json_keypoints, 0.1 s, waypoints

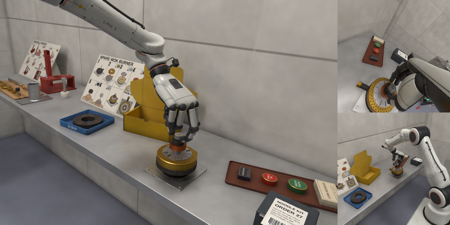R 624 -378 943, 0 0 -100, -19 -98 0, 37, tips 20 38 176, 34 96 178, 9 97 178, -14 58 85, -31 56 77. Camera -5 -717 1285, 80 49 -36, 54 -84 7
{"arm": {"points": [623.3, -377.8, 1063.3, 629.1, -349.7, 943.4, 618.1, -405.7, 943.3], "thumb": [20.3, 37.8, 176.0], "index": [33.8, 95.7, 177.8], "middle": [8.9, 96.6, 177.6], "ring": [-14.2, 58.2, 85.0], "little": [-31.1, 56.3, 77.0]}}

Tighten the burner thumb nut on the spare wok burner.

{"arm": {"points": [620.3, -377.6, 1064.4, 616.1, -349.9, 944.3, 626.7, -405.4, 944.5], "thumb": [20.5, 38.0, 176.0], "index": [33.8, 96.1, 177.5], "middle": [8.1, 96.2, 177.4], "ring": [-14.5, 57.4, 90.4], "little": [-30.1, 55.5, 81.9]}}
